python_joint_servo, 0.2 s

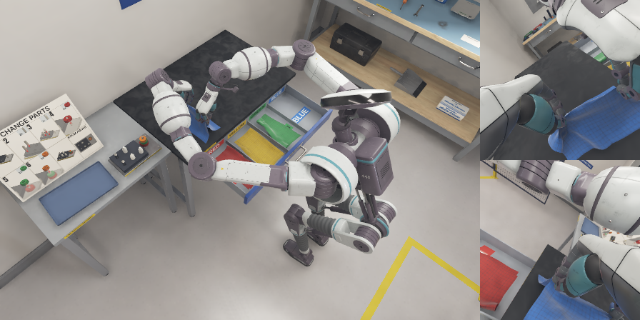R joints 131 14 -88 84 108 -59 -23, 725 233 936, 0 0 -100, -1 100 0, 0, tips 19 51 153, 30 61 154, 5 61 154. L joints 116 37 -59 63 105 -91 -62, 885 230 937, 0 -1 -100, -1 100 -1, 0, tips 25 -57 152, 30 -75 152, 6 -61 155. Torso joints 279. Base. Camera -5 928 2158, 31 -44 -84, -75 -66 7
right.servo_j([2.290, 0.236, -1.539, 1.474, 1.887, -1.024, -0.397])
right.gripper.move(0.000)
right.move_thumb(0.019, 0.051, 0.153)
right.move_index(0.030, 0.061, 0.154)
right.move_middle(0.005, 0.061, 0.154)
left.servo_j([2.025, 0.639, -1.032, 1.108, 1.836, -1.595, -1.083])
left.gripper.move(0.000)
left.move_thumb(0.025, -0.057, 0.152)
left.move_index(0.030, -0.075, 0.152)
left.move_middle(0.006, -0.061, 0.155)
torso.move(0.279)
base.move(0.000, 0.000, 0.000)

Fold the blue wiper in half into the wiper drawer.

right.servo_j([2.297, 0.234, -1.536, 1.471, 1.894, -1.029, -0.397])
right.move_thumb(0.025, 0.082, 0.140)
right.move_index(0.028, 0.041, 0.145)
right.move_middle(0.007, 0.052, 0.149)
left.servo_j([2.031, 0.637, -1.030, 1.105, 1.837, -1.601, -1.080])
left.move_thumb(0.025, -0.082, 0.140)
left.move_index(0.030, -0.064, 0.148)
left.move_middle(0.007, -0.051, 0.150)
